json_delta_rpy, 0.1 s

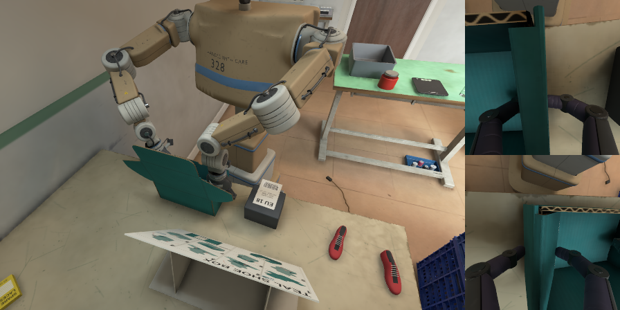R 397 -110 46, -3 26 -97, -18 95 26, 42, tips 0 -33 142, 0 26 143. L 364 98 15, -4 0 -100, -16 99 0, 4, tips 0 10 130, 0 -10 129. Base. Camera 745 413 735, -59 -40 -70, -53 85 -3

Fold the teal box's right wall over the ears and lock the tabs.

{"right": {"position": {"x": 0.2, "y": -0.5, "z": -1.6}, "rotation": {"roll": -0.7, "pitch": 0.2, "yaw": 0.0}, "grip": 0.20, "index": {"index_x": 0.0, "index_y": 0.1, "index_z": -1.1}}, "left": {"grip": 0.00}}
